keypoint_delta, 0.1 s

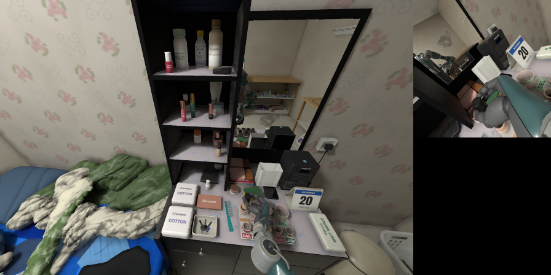R 190 581 368, -42 28 86, 90 3 43, 22, tips 15 26 125, 24 62 126, 6 64 125, -10 42 56, -22 42 51. Base. Head -15 34. Camera 978, 0 56 83, 100 0 0

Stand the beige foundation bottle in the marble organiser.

R500505499513501507486500495t502514497i499493498m500494498r500500500l500500500 B500500500
